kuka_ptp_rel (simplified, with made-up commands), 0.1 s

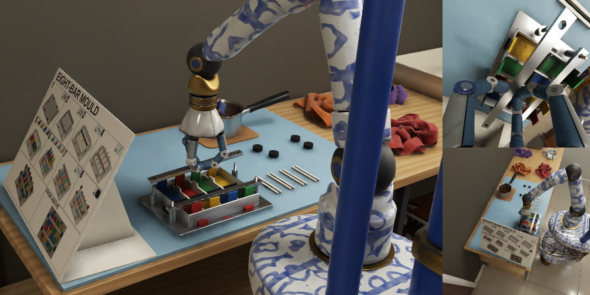R joints 14 19 33 119 -15 46 -152, 433 95 85, 1 0 -100, -100 0 -1, 10, tips 0 -21 132, 4 7 132, -8 7 131. Torso joints 446. Base. Camera -595 789 701, 74 -53 -41, -57 -82 4

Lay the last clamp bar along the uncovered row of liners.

PTP_REL {A1 0.02, A2 -0.01, A3 -0.01, A4 0.32, A5 -0.08, A6 -0.33, A7 0.09}
GRIP(0.0)
